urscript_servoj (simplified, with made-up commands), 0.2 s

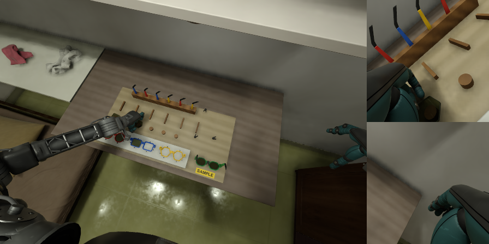R joints 72 98 -77 128 -113 54 -142, 449 -409 341, 0 0 -100, 100 0 0, 96, tips 15 -12 123, 21 106 124, 4 106 125, -13 107 122. L joints 1 65 -43 104 21 -30 45, 423 346 17, 0 0 -100, -98 19 0, 31, tips 16 -15 108, 16 -79 108, 6 -43 74, -10 -40 66. Torso joints 463. Base. Head 17 69. Camera 213 17 821, 35 11 -93, 30 -96 0
right: servoj([1.2646, 1.7132, -1.3467, 2.2342, -1.9691, 0.9409, -2.4741])
right: rq_move(0)
right: set_thumb([0.015, -0.012, 0.123])
right: set_index([0.021, 0.106, 0.124])
right: set_middle([0.004, 0.106, 0.125])
right: set_ring([-0.013, 0.107, 0.122])
left: servoj([0.0150, 1.1282, -0.7486, 1.8137, 0.3667, -0.5155, 0.7888])
left: rq_move(172)
left: set_thumb([0.016, -0.015, 0.108])
left: set_index([0.016, -0.079, 0.108])
left: set_middle([0.006, -0.043, 0.074])
left: set_ring([-0.010, -0.040, 0.066])
set_torso([0.463])
set_base([0.000, 0.000, 0.0000])
set_head([0.3010, 1.2008])

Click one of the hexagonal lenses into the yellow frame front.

left: servoj([0.0137, 1.1276, -0.7477, 1.8131, 0.3637, -0.5151, 0.7898])
left: rq_move(177)
left: set_thumb([0.016, -0.017, 0.107])
left: set_index([0.016, -0.076, 0.108])
